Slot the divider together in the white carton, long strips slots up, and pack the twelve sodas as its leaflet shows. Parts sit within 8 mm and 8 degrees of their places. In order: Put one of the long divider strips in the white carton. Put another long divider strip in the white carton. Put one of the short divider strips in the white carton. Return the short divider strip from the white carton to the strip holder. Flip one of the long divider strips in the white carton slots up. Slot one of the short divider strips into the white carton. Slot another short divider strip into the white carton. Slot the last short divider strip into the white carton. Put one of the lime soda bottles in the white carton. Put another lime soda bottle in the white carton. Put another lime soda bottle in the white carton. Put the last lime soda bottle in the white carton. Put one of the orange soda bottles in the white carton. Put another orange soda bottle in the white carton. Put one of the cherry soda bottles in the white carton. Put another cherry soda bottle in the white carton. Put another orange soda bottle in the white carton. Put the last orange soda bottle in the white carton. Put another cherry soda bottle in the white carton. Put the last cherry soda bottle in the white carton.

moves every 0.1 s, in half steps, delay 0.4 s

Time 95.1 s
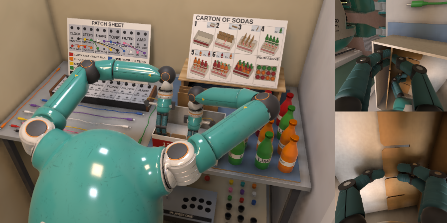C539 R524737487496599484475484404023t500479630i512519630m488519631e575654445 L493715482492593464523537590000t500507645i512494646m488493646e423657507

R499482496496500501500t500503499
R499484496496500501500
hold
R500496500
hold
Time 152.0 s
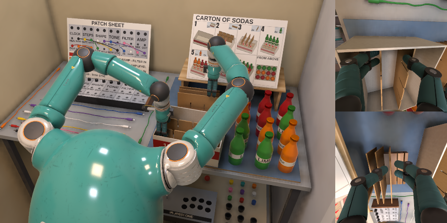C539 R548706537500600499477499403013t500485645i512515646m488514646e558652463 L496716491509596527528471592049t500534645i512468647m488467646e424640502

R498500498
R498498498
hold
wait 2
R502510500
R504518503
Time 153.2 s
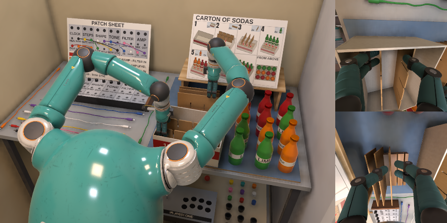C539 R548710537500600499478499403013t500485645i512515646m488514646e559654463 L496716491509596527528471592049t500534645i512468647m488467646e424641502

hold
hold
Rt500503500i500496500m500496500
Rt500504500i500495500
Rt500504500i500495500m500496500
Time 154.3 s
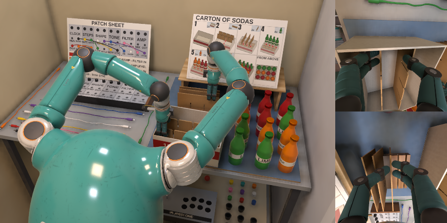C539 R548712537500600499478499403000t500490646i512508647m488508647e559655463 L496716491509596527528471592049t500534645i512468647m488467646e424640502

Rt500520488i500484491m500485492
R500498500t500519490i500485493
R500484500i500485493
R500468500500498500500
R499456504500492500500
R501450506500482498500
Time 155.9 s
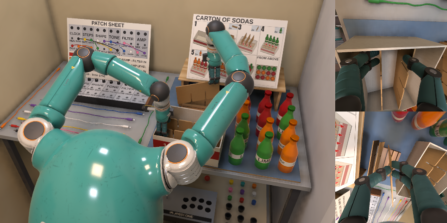C539 R545685532503600500519499402000t500492644i512507646m488507646e558642460 L496716491509596527528471592049t500534645i512468647m488467646e424641502

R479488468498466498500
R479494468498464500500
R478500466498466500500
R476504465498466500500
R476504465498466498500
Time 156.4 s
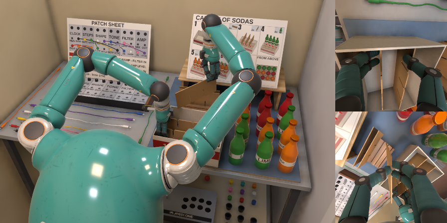C539 R540677522505600500553498415000t500493644i512507646m488507646e562639454 L496716491509596527528471592049t500534645i512468647m488467646e424641502

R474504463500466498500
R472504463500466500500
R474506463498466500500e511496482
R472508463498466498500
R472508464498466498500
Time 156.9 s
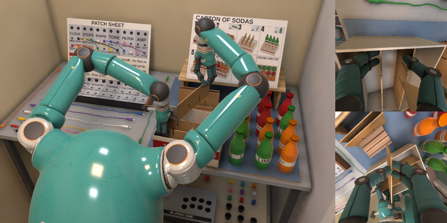C539 R533678512506600502578496437000t500493644i512507646m488507646e566639449 L496716491509596527528471592049t500534645i512468647m488467646e424641502

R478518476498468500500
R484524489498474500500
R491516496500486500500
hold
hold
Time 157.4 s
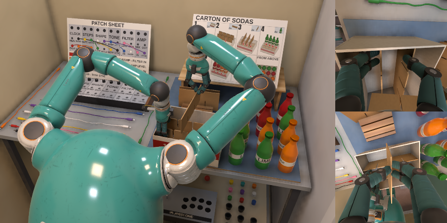C539 R526680503507600503593495463000t500493644i512507646m488507646e569639445 L496716491509596527528471592049t500534645i512468647m488467646e424640502

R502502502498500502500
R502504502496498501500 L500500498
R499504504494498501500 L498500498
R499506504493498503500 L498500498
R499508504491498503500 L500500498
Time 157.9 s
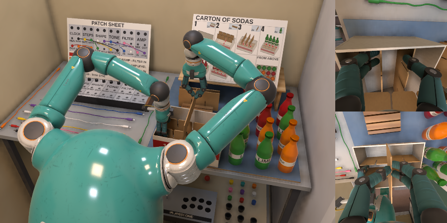C539 R525683502506600503596495472000t500493644i512507646m488507646e569640445 L496716491509596527528471592049t500534645i512468647m488467646e424640502

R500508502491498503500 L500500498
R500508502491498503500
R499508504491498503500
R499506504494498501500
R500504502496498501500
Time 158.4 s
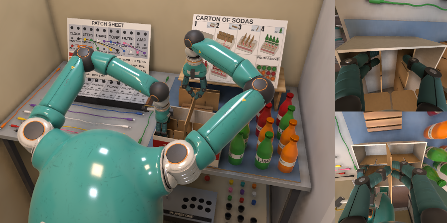C539 R525684503504600496596495474000t500493644i512507646m488507646e568641448 L496716491509596527528471592049t500534645i512468647m488467646e424640502

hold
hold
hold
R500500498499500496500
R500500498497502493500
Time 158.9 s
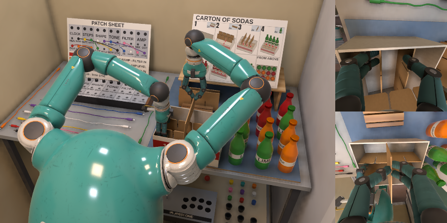C539 R525686503503600491597495476000t500493644i512507646m488507646e567642450 L496716490509596527528471592049t500534645i512468647m488467646e424640502

R500500498497502491500e491490504
R500500498497500491500e487480504
R500500498495500493500
R500502498495500493500e489488506
R502510502492500497500
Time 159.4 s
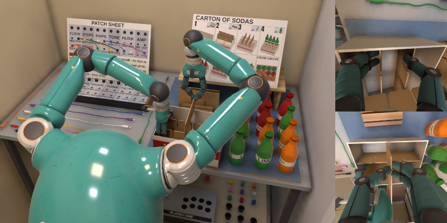C539 R525686503507599489596491475000t500493644i512507646m488507646e566641451 L496716491509596527528471592049t500534645i512468647m488467646e424640502

R501512506492500501500i500484492e488494510
R501516506492500501500e491494504
R501514506496500501500e493496505
R501514504498500502500e497502506
R502514502e502504500
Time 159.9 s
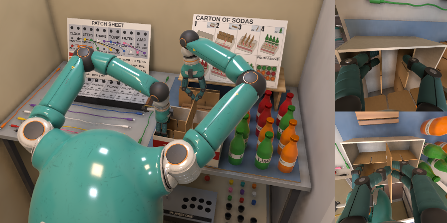C539 R525688503511598483596485476000t500493644i512507646m488507646e563638453 L496716491509596527528471592049t500534645i512468647m488467646e424640502

R502514500
R500510500
R500506500
hold
hold
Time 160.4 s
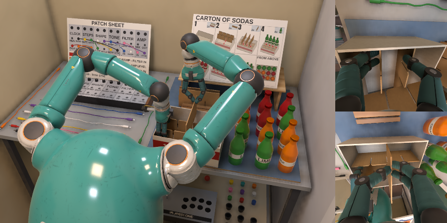C539 R526692504510598481596485476000t500493644i512507646m488507646e562639453 L496716490509596527528471592049t500534645i512468647m488467646e424640502

hold
R500508500
R500518500
R500524500498500500500
R500524500
R500522502
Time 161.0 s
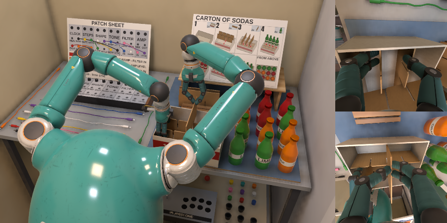C539 R526692504510598481596485476000t500493644i512507646m488507646e562639453 L496716490509596527528471592049t500534645i512468647m488467646e424640502

R500520500
R500520500
R500520500
R500522500
R500526500
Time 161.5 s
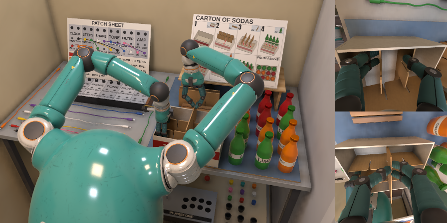C539 R525699504511597480596485476000t500493644i512507646m488507646e563642454 L496716491509596527528471592049t500534645i512468647m488467646e424640502

R500536500
R500542502
R500534502
R500524500
R500516500e500500500
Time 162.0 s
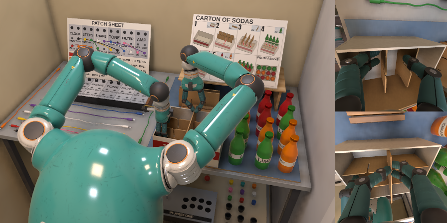C539 R525706504511597480596485476000t500493644i512507646m488507646e564645455 L496716490509596527528471592049t500534645i512468647m488467646e424640502

R500514500
R500508500
hold
hold
Rt500516491
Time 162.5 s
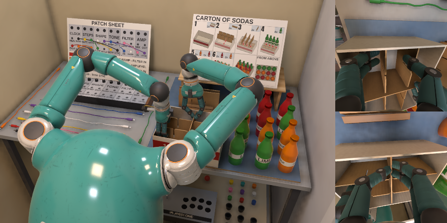C539 R525713504510597480596485476000t500493644i512507646m488507646e564647456 L496716490509596527528471592049t500534645i512468647m488467646e424640502

Rt500508496i500492496m500493497
Rt500499500i500501500m500501500
Rt500498500i500502500m500502500
Rt500497500i500503500m500503500
Rt500497500i500503500m500503500
Rt500497500i500503500m500503500
Rt500497500i500504500m500503500
Rm500503500
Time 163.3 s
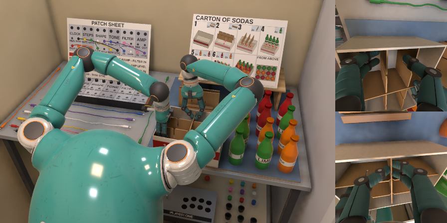C539 R525713504510597480596485476001t500490644i512509646m488509646e564647456 L496716490509596527528471592049t500534645i512468647m488467646e424640502

Rt500498501
Rt500498501
R500488500 L500488500
R500470500 L500470500
R505466507502508500500 L500448498
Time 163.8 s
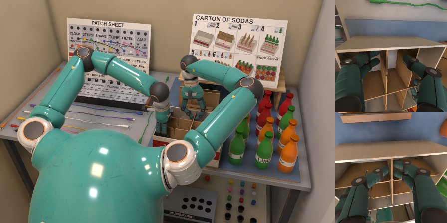C539 R525714504510597480596485476010t500486645i512514646m488513646e564647456 L496716490509596527528471592049t500534645i512468647m488467646e424640502

R511474516504520499500 L498434498
R516484525504528499500 L478438498
R519492530504534499500 L447450501
R519496532504536499500 L418462502
R519498532505534497500 L402470501e408474506
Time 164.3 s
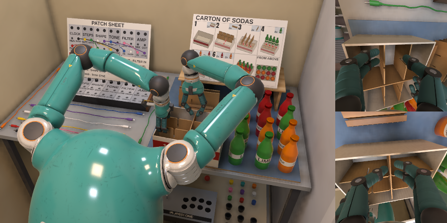C539 R527707506509598481594485469012t500485645i512514646m488514646e564645455 L496706490509596528528471592049t500534645i512468647m488467646e422636500

R519498530505534497500 L398474502
R521496530506536499500 L396476502
R521496532506536499500 L396476502
R521498532507534497500e490496508 L396476502
R519498532507534497500e488494510 L394476501
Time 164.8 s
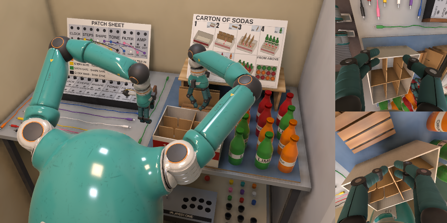C539 R532706514505598483579485440012t500485645i512514646m488514646e562646457 L474695491509596528528471592049t500534645i512468647m488467646e400629502

R519494532506536499500 L394476499
R519496530504536499500 L396476500
R521496532507534497500 L396474502e384514447
R519498532507534497500 L398474502e385520437
R519496530506536499500 L396474500e391528428
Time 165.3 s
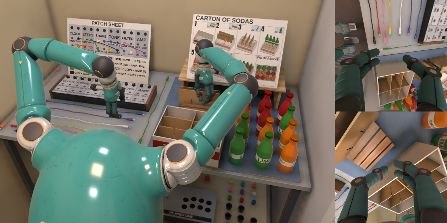C539 R538705524501599488550489414012t500485645i512514646m488514646e559646460 L442687491509596528528471591049t500534645i512468647m488467646e368629497

R519498530504536499500 L398476500
R519498532505534497500 L398476502
R519498532507534497500 L398476502
R521496530506534499500 L396474502498502500500
R521496530504534499500 L398474500
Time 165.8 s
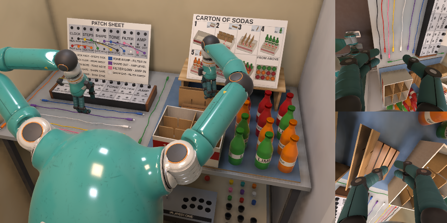C539 R542704532499600492522492403012t500485645i512514646m488514646e556647463 L417681491509596528528470591049t500534645i512468647m488467646e337636478

R519498532505536497500 L400476500
R515506527507530497500 L416480501e472542440
R513516521504522499500 L439486501e483530460
R508516512502514498500 L467490502e492510476
R503508507 L487496502e498500489
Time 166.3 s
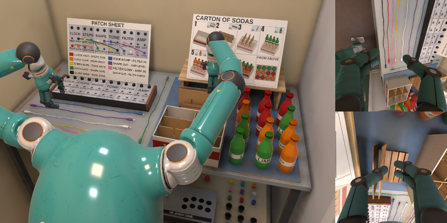C539 R548704542500600498486498401012t500485645i512514646m488514646e550649468 L386673491509596527528471592049t500534645i512468647m488467646e319650452

hold
hold
R500500498
R502510498
R504518501500500502500
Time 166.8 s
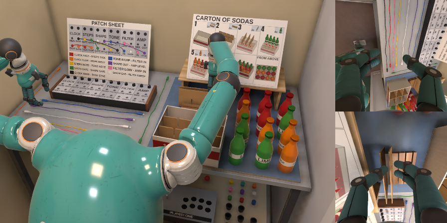C539 R549706544500600499477499403012t500485645i512514646m488514646e548651470 L379671491509596527528471592049t500534645i512468647m488467646e317654446

R502522500
R498520498
R499516494
R499512492
R499508496
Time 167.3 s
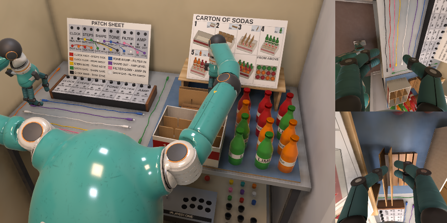C539 R550709544500600499477499403012t500485645i512514646m488514646e549652470 L379671491509596527528471592049t500534645i512468647m488467646e317654446

hold
hold
hold
Rt500502500i500499500
Rt500505500i500496500m500496500
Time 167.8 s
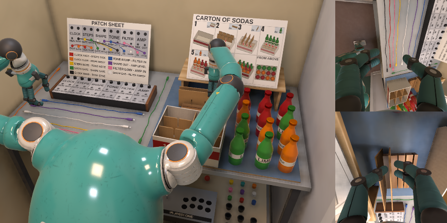C539 R550712543500600499477499403012t500485645i512514646m488514646e551653469 L379671491509596527528471592049t500534645i512468647m488467646e317654446

hold
Rt500505500i500496500
Rt500505500i500495500m500496500
Rt500505500m500496500
Rt500501500i500499500m500496500
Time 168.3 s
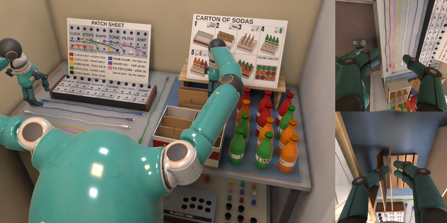C539 R550712543500600499477499403006t500489645i512511646m488511646e551653469 L379671491509596527528471592049t500534645i512468647m488467646e317654446

Rt500506497i500495498m500496498
Rt500515492i500488495m500490495
Rt500524486i500482491m500484491
Rt500524485i500481490m500483491
R500488500t500523486m500482491
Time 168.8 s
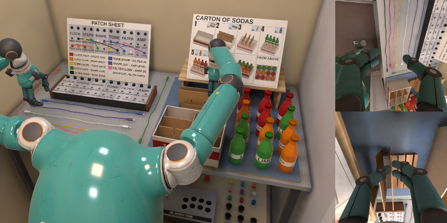C539 R550712543500600499477499403000t500492646i512509647m488508646e551653469 L379671491509596527528471592049t500534645i512468647m488467646e317654446

R500472500
R500458502500496500500
R499448504500490500500
R497442504500480498500
R494440499500470498500
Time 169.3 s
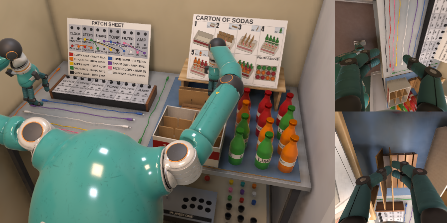C539 R550709543500600499477499403000t500494645i512508646m488508646e551652469 L379671491509596527528471592049t500534645i512468647m488467646e317654446

R486436487500466498500
R478436476498464498500
R473438469498464498500
R471442468498464498500
R471448466498464498500
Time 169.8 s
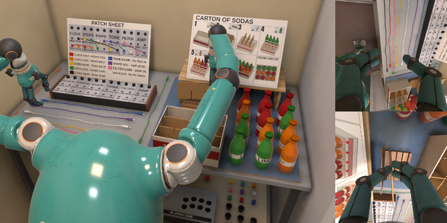C539 R548693543501600499498499400000t500494645i512508646m488508646e547645469 L379672491509596527528471592049t500534645i512468647m488467646e317654446

R469458466498466500500
R467470468500466500500
R465478467500464498500e515478474
R466486465498464498500e512480476
R464490465498466500500
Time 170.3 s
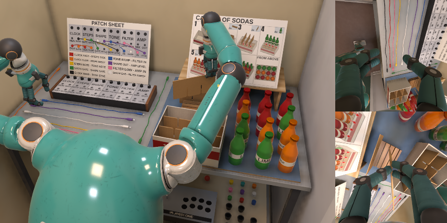C539 R539678533503600499535498406000t500494645i512508646m488508646e551636462 L379671491509596527528471592049t500534645i512468647m488467646e317654446

R462498465498464500500
R462502465498464498500
R462504465498466498500
R460504462500464500500
R458504462500464500500
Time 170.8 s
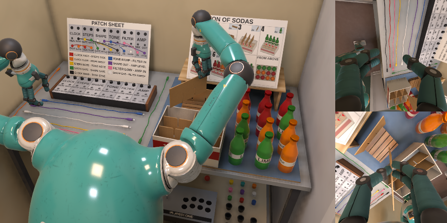C539 R530675524505600500562497422000t500494645i512508646m488508646e555632456 L379671491509596527528471592049t500534645i512468647m488467646e317654446

R458506460498466498500
R456506460498466498500
R458508460498464500500
R465514471498468500500
R475524483498472498500e500500500
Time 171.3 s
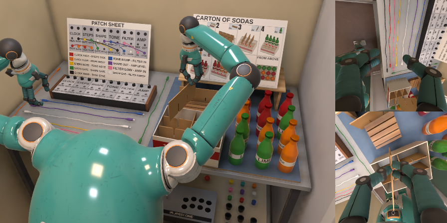C539 R519676513507600502585495447000t500494645i512508646m488508646e558631452 L379671491509596527528471592049t500534645i512468647m488467646e317654446

R485520493500482500500
R494508499
hold
hold
R495510505496500499500
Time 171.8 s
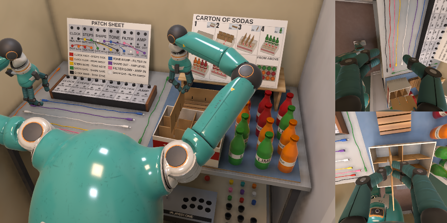C539 R511680507507600503596494472000t500494645i512508646m488508646e559631451 L379671491509596527528471592049t500534645i512468647m488467646e317654446

R490518510494500499500
R495518507
R500512502
R500510500
R498512500
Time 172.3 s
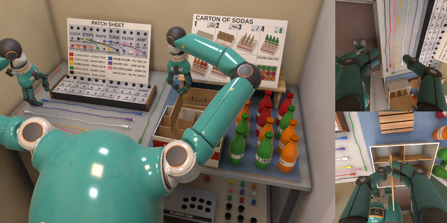C539 R510683508507600501596493472000t500494645i512508646m488508646e558632454 L379672491509596527528471592049t500534645i512468647m488467646e317654446

R498510498
R499506496
R500508498498500502500
R502512502494500501500
R501514506494500501500
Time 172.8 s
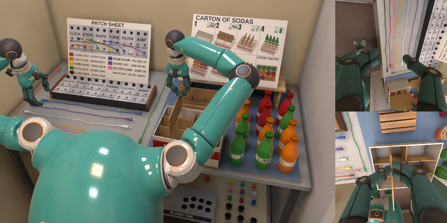C539 R510686507507600501596493472000t500494645i512508646m488508646e558633454 L379671491509596527528471592049t500534645i512468647m488467646e317654446

R501516506496500501500
R501522504
R500530502
R500538500498500500500
R500544500
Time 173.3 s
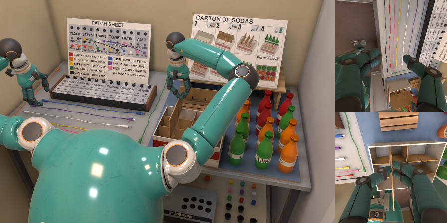C539 R510689508506600497596493472000t500494645i512508646m488508646e558635456 L379671491509596527528471592049t500534645i512468647m488467646e317654446

R500540500
R500528500
R500524500
R500528500e502504500
R500540500
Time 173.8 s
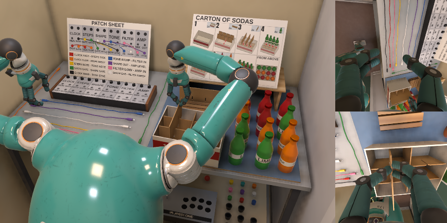C539 R510699508506600496596493472000t500494645i512508646m488508646e559640457 L379671491509596527528471592049t500534645i512468647m488467646e317654446

R500548500
R500542500
R500526500
R500516500
R500512500t500522487i500481490
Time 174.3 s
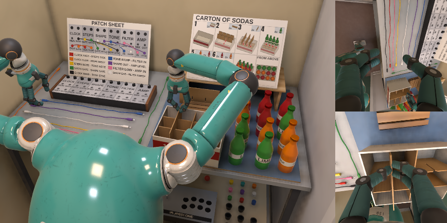C539 R510709508506600496596493472000t500494645i512508646m488508646e559643458 L379671491509596527528471592049t500534645i512468647m488467646e317654446

R500508500
hold
hold
R500500500
hold
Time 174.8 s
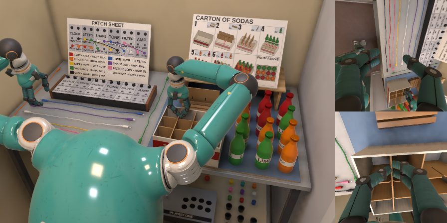C539 R510713508506600496596493472000t500494645i512507646m488508646e560645459 L379671491509596527528471592049t500534645i512468647m488467646e317654446

hold
hold
Rt500514493i500488495m500489495
Rt500502499i500498499m500498499
Rt500499500i500501500m500501500
Rt500498500i500502500m500502500
Rt500497500i500503500m500503500
Rt500494500i500505500m500505500
Rt500494500m500505500
Rm500503500
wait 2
R500494500
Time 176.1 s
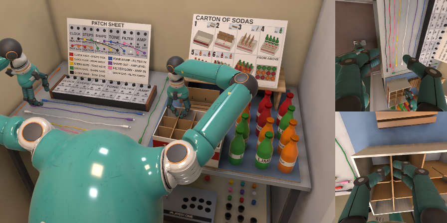C539 R510713508506600496596493472009t500487645i512513646m488513646e560645459 L379671491509596527528471592049t500534645i512468647m488467646e317654446

R500478500
R505468505502508500500
R514472513506522503500
R524484523506532503500
R531492530506536503500
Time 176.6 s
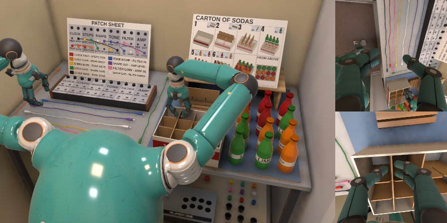C539 R510712508506600496596493472013t500485645i512514647m488514646e560644459 L379671491509596527528471592049t500534645i512468647m488467646e317654446

R534498535508536503500
R536500535508536503500
R537500533508536503500
R537500533508536503500
R536498535508536503500
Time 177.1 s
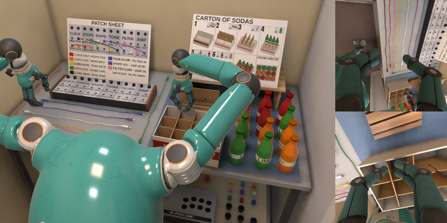C539 R515707514503600499586497449013t500485645i512514647m488514646e562643457 L379671491509596527528471592049t500534645i512468647m488467646e317654446

R536498535508536503500e500498498
R535500533508536503500e498496502
R534498535508536503500
R536500535506536503500
R536502535506536503500
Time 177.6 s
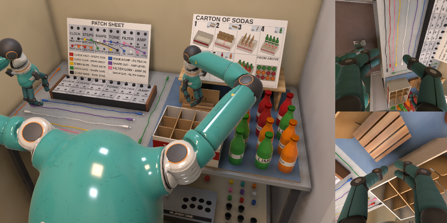C539 R525707524501600505564504423013t500485645i512514647m488514646e563645456 L379671491509596527528471592049t500534645i512468647m488467646e317654446

R534498535508536503500
R535498533508536501500
R535500533508536501500
R534500535508536503500
R536500535508536503500
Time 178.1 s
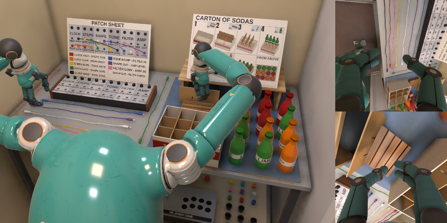C539 R535707534500599511533510406013t500485645i512514647m488514646e562646457 L379671491509596527528471592049t500534645i512468647m488467646e317654446

R534498535508536503500
R533498532508534503500
R531500530506532501500
R524500523504524501500
R512500512504512501500
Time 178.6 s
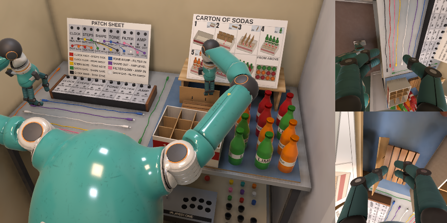C539 R545707543502599517499517401013t500485645i512514647m488514646e560648461 L379671491509596527528471592049t500534645i512468647m488467646e317654446

R504500503502504500500
R500500500
hold
R498504500
R498512500498500500500
